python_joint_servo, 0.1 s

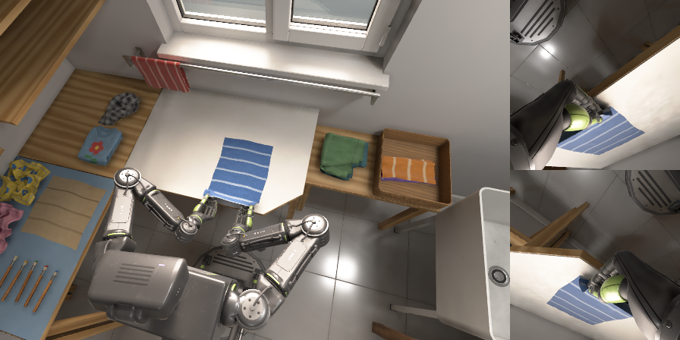R joints 76 30 -110 142 22 -103 -66, 378 -106 837, 99 0 -16, -16 1 -99, 0, tips 12 43 124, 18 49 125, 4 49 126, -13 47 122, -28 49 109. L joints 79 27 -111 141 26 -102 -64, 381 98 839, 98 0 -18, 18 0 98, 0, tips 14 -43 125, 21 -51 126, 4 -50 126, -13 -47 122, -28 -49 109. Torso joints 330. Base. Camera 143 -256 1887, 36 16 -92, 25 -97 -7
right.servo_j([1.329, 0.519, -1.916, 2.484, 0.384, -1.797, -1.152])
right.gripper.move(0.000)
right.move_thumb(0.012, 0.043, 0.124)
right.move_index(0.018, 0.049, 0.125)
right.move_middle(0.004, 0.049, 0.126)
right.move_ring(-0.013, 0.047, 0.122)
right.move_little(-0.028, 0.049, 0.109)
left.servo_j([1.382, 0.479, -1.930, 2.467, 0.447, -1.778, -1.118])
left.gripper.move(0.000)
left.move_thumb(0.014, -0.043, 0.125)
left.move_index(0.021, -0.051, 0.126)
left.move_middle(0.004, -0.050, 0.126)
left.move_ring(-0.013, -0.047, 0.122)
left.move_little(-0.028, -0.049, 0.109)
torso.move(0.330)
base.move(0.000, 0.000, 0.000)

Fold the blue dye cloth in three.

right.servo_j([1.400, 0.563, -1.770, 2.470, 0.655, -1.724, -1.231])
right.move_thumb(0.018, 0.069, 0.112)
right.move_index(0.020, 0.034, 0.119)
right.move_middle(0.005, 0.042, 0.121)
right.move_ring(-0.013, 0.048, 0.122)
right.move_little(-0.027, 0.049, 0.109)
left.servo_j([1.454, 0.528, -1.793, 2.444, 0.709, -1.697, -1.209])
left.move_thumb(0.018, -0.073, 0.112)
left.move_index(0.019, -0.033, 0.118)
left.move_middle(0.005, -0.042, 0.122)
